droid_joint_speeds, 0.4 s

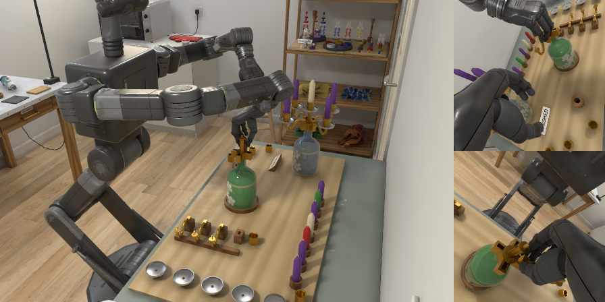R joints 97 -1 -94 51 126 -112 -125, 449 14 994, 0 1 -100, -100 -5 0, 5, tips 16 35 124, 21 56 126, 4 54 125, -13 53 122, -27 51 109. L joints 75 77 -52 123 100 -72 -3, 380 258 1056, 0 0 -100, -64 76 0, 47, tips 14 -16 124, 24 -78 125, 6 -77 125, -10 -40 66, -21 -39 60. Torso joints 286. Base. Camera 805 -1046 1571, -32 82 -48, 93 36 -2

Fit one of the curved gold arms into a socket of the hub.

[-0.01, 0.01, 0.00, 0.03, 0.00, 0.01, 0.01, 1.00, -0.003, 0.000, 0.000, 0.000, 0.000, 0.000, 0.001, 0.002, 0.002, 0.000, 0.000, 0.000, 0.000, 0.000, 0.000, 0.00, 0.00, 0.00, 0.00, 0.00, 0.00, 0.00, 0.52, 0.000, 0.000, 0.000, 0.000, 0.000, 0.000, 0.000, 0.000, 0.000, 0.000, 0.000, 0.000, 0.000, 0.000, 0.000, 0.000, 0.000, 0.000, 0.000]
